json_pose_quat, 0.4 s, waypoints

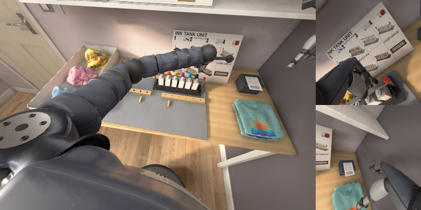R 701 -260 342, 0 0 -100, 89 -46 0, 96, tips 15 -12 123, 21 106 124, 4 106 125, -13 107 122, -28 104 102. L 716 70 152, 9 1 -100, -96 -28 -9, 0, tips 21 -45 80, 17 -47 124, 6 -44 75, -10 -40 66, -23 -39 60. Base. Head 27 56. Camera 114 32 618, 50 25 -83, 46 -89 0
{"right": {"position": [0.701, -0.260, 0.342], "rotation": [0.001, 0.854, 0.521, 0.001], "gripper": 0.096, "thumb": [0.015, -0.012, 0.123], "index": [0.021, 0.106, 0.124], "middle": [0.004, 0.106, 0.125], "ring": [-0.013, 0.107, 0.122], "little": [-0.028, 0.104, 0.102]}, "left": {"position": [0.716, 0.070, 0.152], "rotation": [0.030, -0.798, 0.601, -0.035], "gripper": 0.000, "thumb": [0.021, -0.045, 0.080], "index": [0.017, -0.047, 0.124], "middle": [0.006, -0.044, 0.075], "ring": [-0.010, -0.040, 0.066], "little": [-0.023, -0.039, 0.060]}, "base": [0.000, 0.000, 0.000], "head": [0.473, 0.978]}

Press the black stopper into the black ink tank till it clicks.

{"left": {"position": [0.708, 0.070, 0.141], "rotation": [0.092, -0.790, 0.593, -0.127], "index": [0.017, -0.048, 0.125], "middle": [0.006, -0.043, 0.075], "ring": [-0.010, -0.040, 0.067], "little": [-0.022, -0.039, 0.060]}}
